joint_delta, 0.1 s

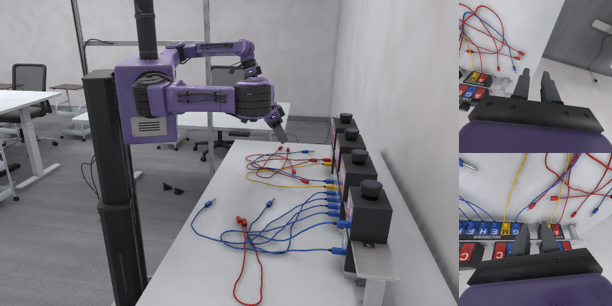R joints 94 34 82 116 -89 -96 115, 504 -61 1034, 47 0 -88, 0 100 0, 26. L joints 142 78 44 109 -56 -90 41, 505 382 1113, 29 -7 -96, 24 97 0, 26. Torso joints 827. Base. Camera 154 -1212 1446, 12 92 -37, 99 -14 -1

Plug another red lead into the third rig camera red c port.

R490449471424494486593500 L499499500498500502498500
